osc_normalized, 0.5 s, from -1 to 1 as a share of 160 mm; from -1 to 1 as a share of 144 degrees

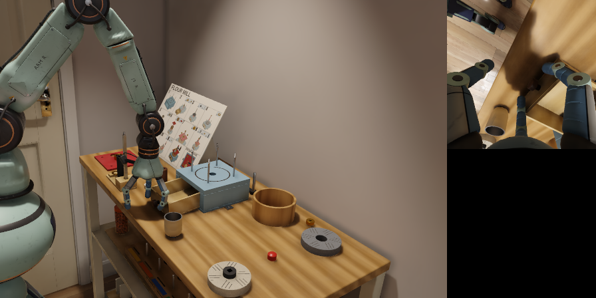R 331 -85 41, -6 0 -100, 100 1 -6, 88, tips 0 -59 147, 41 24 146, -43 24 147. Base. Camera -110 -1091 641, 54 76 -36, 82 -56 5

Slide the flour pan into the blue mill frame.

[0.332, 0.007, -0.017, 0.000, -0.057, -0.001, 0.09, 0.000, 0.064, 0.000, -0.072, -0.042, -0.006, 0.053, -0.028, -0.006, 0.000, 0.000, 0.000]
